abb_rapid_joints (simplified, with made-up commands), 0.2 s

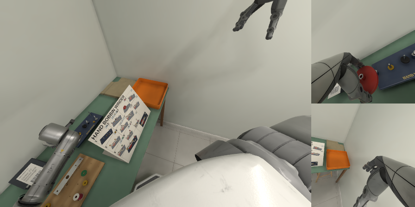R joints -28 91 75 112 101 -98 20, 384 -584 615, 0 0 -100, 100 0 0, 104, tips 9 -10 133, 25 112 135, 7 113 135, -11 113 131. L joints 17 34 -31 108 1 -104 89, 571 353 102, -1 0 -100, -56 -83 1, 84, tips 11 -3 134, 26 -103 137, 8 -102 135, -11 -47 60. Torso joints 840. Base. Camera 124 -36 736, 59 -29 -76, -45 -90 0
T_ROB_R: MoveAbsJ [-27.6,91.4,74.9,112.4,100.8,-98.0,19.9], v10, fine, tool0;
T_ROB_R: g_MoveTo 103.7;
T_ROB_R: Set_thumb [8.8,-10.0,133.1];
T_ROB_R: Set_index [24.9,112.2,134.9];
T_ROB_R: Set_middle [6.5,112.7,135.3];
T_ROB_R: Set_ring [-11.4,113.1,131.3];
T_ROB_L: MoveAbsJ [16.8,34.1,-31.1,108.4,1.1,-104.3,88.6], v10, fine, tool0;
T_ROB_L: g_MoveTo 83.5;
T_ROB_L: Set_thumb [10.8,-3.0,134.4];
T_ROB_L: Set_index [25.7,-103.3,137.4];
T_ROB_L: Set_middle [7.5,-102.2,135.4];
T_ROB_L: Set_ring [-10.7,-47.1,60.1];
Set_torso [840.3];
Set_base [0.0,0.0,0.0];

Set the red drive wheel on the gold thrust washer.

T_ROB_R: MoveAbsJ [-27.6,91.4,75.0,112.4,100.9,-98.1,19.9], v10, fine, tool0;
T_ROB_L: MoveAbsJ [22.7,32.1,-33.5,100.3,2.4,-99.7,87.1], v300, fine, tool0;
T_ROB_L: g_MoveTo 68.9;
T_ROB_L: Set_thumb [8.7,-22.1,133.7];
T_ROB_L: Set_index [24.8,-100.1,138.3];
T_ROB_L: Set_middle [7.6,-88.2,134.4];
T_ROB_L: Set_ring [-10.7,-46.4,60.4];
Set_base [0.1,0.1,0.0];
